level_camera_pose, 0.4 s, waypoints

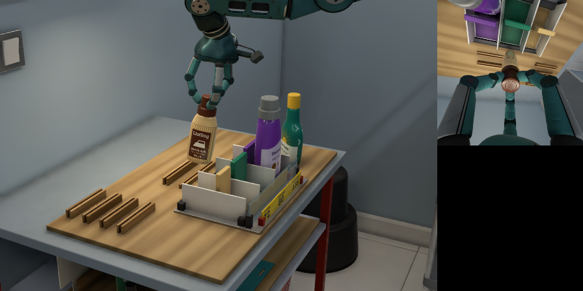R -22 427 1302, -16 99 -2, -71 -13 -70, 26, tips 0 -21 151, 19 11 152, -18 10 151. Base. Camera 1519, 0 38 92, 100 0 0
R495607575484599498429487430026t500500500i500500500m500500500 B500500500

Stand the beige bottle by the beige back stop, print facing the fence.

R497598563495600499479498402012t500526485i465481473m534484476
